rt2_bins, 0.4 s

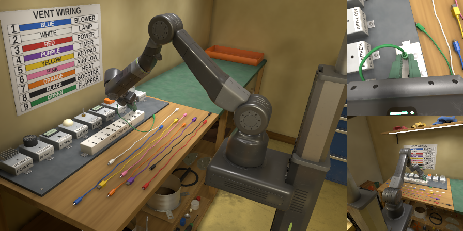R 651 -158 79, -10 -58 -81, -99 16 0, 12. Base. Camera -54 988 695, 35 -83 -43, -90 -42 7

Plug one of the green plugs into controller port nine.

0 128 128 118 128 128 128 254 128 128 128
